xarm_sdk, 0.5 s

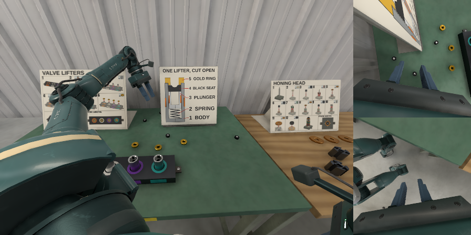R 289 -100 66, 0 1 -100, 99 -17 0, 30. L 430 546 142, 16 -41 -90, -92 -39 1, 42. Base. Head 42 33. Camera 95 60 385, 62 56 -54, 67 -74 0
right.set_servo_cartesian([289.2, -99.7, 66.1, 179.8, -0.5, 80.2])
right.set_gripper_position(231)
left.set_servo_cartesian([430.1, 546.5, 141.9, 179.5, -25.9, -66.9])
left.set_gripper_position(323)
base.move(0.0, 0.0, 0.0)
head.move(41.9, 33.0)

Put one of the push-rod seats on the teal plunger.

right.set_servo_cartesian([289.2, -99.8, 65.7, 179.9, -0.5, 80.2])
left.set_servo_cartesian([480.6, 605.7, 114.0, 179.5, -19.0, -64.6])
base.move(-0.1, -0.1, 0.0)
